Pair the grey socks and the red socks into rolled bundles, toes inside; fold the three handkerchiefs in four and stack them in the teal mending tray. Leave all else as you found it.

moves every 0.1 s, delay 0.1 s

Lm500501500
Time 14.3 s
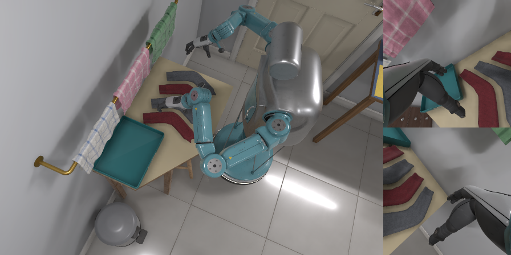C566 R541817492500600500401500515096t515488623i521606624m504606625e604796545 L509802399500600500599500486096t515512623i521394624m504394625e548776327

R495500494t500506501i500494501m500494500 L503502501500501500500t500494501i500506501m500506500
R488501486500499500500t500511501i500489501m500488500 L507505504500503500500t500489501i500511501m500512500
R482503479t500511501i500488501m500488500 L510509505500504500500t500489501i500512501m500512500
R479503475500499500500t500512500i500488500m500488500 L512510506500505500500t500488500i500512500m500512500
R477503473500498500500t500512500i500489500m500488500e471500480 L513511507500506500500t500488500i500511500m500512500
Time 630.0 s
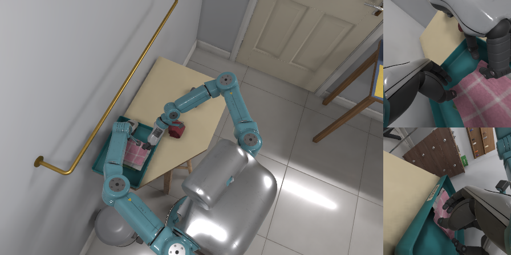C566 R480841372459591502460484410025t515527624i521566625m504566625e568775419 L457841382482597485469480407025t515473624i521433626m504433625e458770299

R502485501501501498500 L500486499501500499500
R502485502501501498500 L500486499502500498500
R503486502501501498500 L500486497
R503486502501501498500 L499486495502500498500
R504486503501502498500 L499486493502500498500
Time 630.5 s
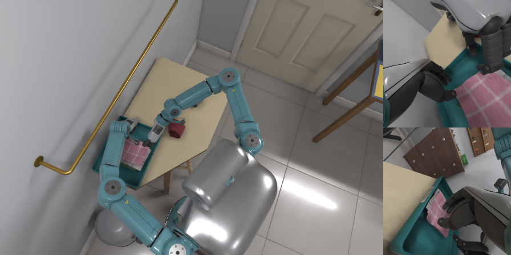C566 R481833373462593504458487410025t515527624i521566625m504566625e569768420 L457834381485598487469483407024t515473624i521434626m504433625e455765296

R504486504501502498500 L498486492502499498500
R505486504500502498500 L499486491502499498500
R505486504500502498500 L499486491502499498500
R505486504501503497500 L498487490502499498500
R505486504501503497500 L498487490503499498500
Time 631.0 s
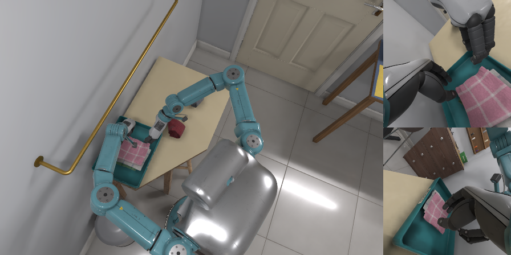C566 R484826375466594507454489412025t515527624i521566625m504566625e572763420 L457826377488599491470488405024t515473624i521434626m504433625e450761290

R504488503500502498500e504489500 L498488491503499498500
R503492502500501499500 L499492494
R501497501
hold
hold
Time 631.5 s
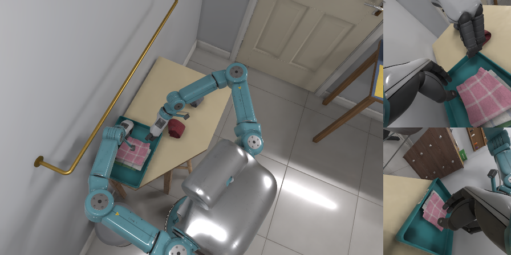C566 R485822376469595508451491413025t515527624i521566625m504566625e574759420 L456822374490599494470492405024t515473624i521434626m504433625e447759284

L500500500
R501498500t500494500i500507500m500506500 L499497495500500499500t500505500i500494500m500494500
R502493500499502499500t500488500i500512500m500512500 L497493486501500499500t500511500i500488500m500489500
R504489500499503499500t500484500i500517500m500516500 L496489479502500499500t500516500i500484500m500484500
R504489500499503499500t500482500i500518500m500517500 L496488477t500518500i500482500m500483500
R504489501499503499500t500481500i500518500m500518500 L496488477501500498500t500519500i500482500m500482500e492491474
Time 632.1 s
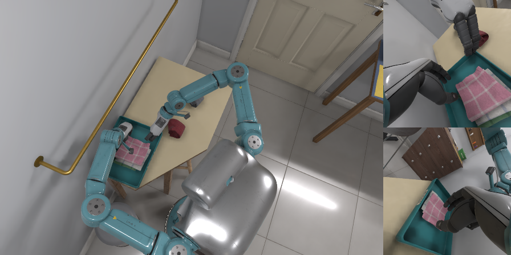C566 R486819376470595508449491414045t515517624i521577625m504577625e575758420 L455820369492600496470493405044t515482624i521423626m504423625e444757279

R504489501499503499500t500482500i500518500m500518500 L495489477501500498500t500519500i500485500m500482500e493492474
R504489500499503499500t500482499i500516499m500519500 L495488476502499498500t500518499i500486500m500482500e493494473
R504489500499503499500 L496488477t500512498i500491499e495493474
R504489500499503499500i500505499m500507500 L496488477501500499500i500493499m500493500
R505488500499503499500 L496488477501500499500i500495499
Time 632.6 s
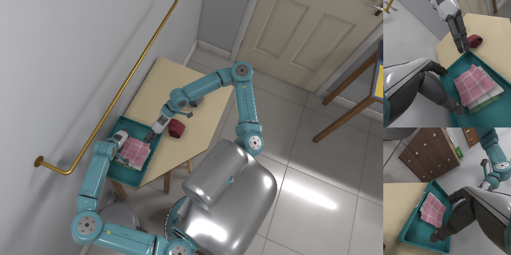C566 R489813376472596508445490417096t515490623i521604625m504605626e578755420 L453814357494600498471497404096t515510624i522399625m504396626e440753265

R505490500499503499500 L497490476502500498500
R504490499499504499500 L497490476
R504490498499504499500 L497491476502499499500
R504490498499503499500 L498491476502499498500
R504491497499503500500 L499492475502499498500
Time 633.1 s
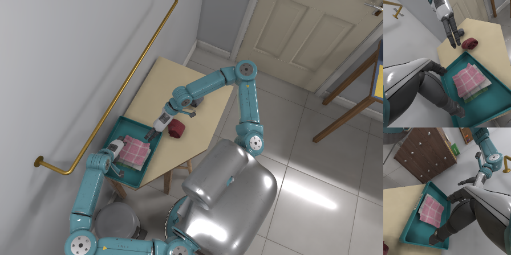C566 R491808376474596508439490421096t515488623i521605624m504607626e581752420 L451808344496600502471501404096t515512623i522395625m504394626e438752250

R504492496498504499500 L499493474502499498500
R504492495498504499500 L500494474
R504492495498504499500 L501494474502499499500e505499471
R504493495499504499500 L501494474502498499500e506500471
R504493495499504499500e503493498 L500494474502498498500e508503470
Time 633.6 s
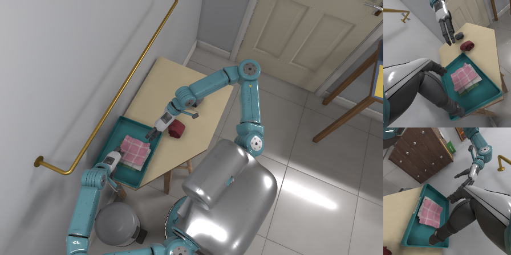C566 R493803374475597507434488426096t515488623i521605624m504607626e584750419 L450804331499600506473505404096t515512623i522395625m504394626e439753234

R504492494498504499500e503491498 L500494474502499498500e508504471
R504491494498504499500 L501494474502499498500
R504493495498504499500 L501495473502499499500
R504493496498504500500 L500494474502499499500
R504493495498504500500 L500494474502499499500
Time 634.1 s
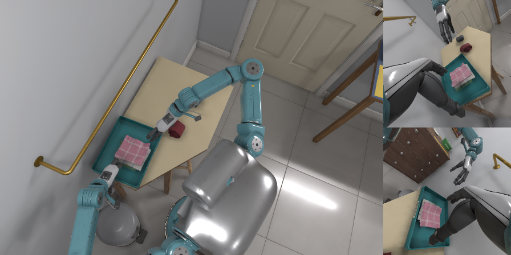C566 R495799371477597506428487431096t515488623i521605624m504607626e585747419 L450801317501599510476510403096t515512623i522395625m504394626e444755218

R504492494499503499500 L501494474502499498500
R503494496499503499500 L501496480502499498500
L500498490
hold
hold
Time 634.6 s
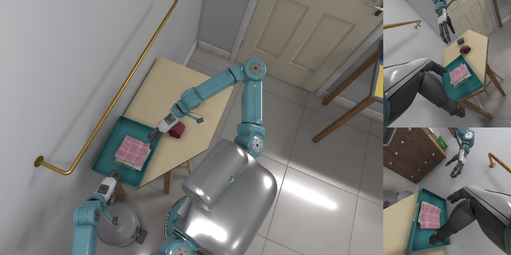C566 R497796369478597505425486436096t515488623i521605624m504607626e587745418 L450798307503599514478514403096t515512623i522395625m504394626e450759207

hold
hold
hold
hold
hold
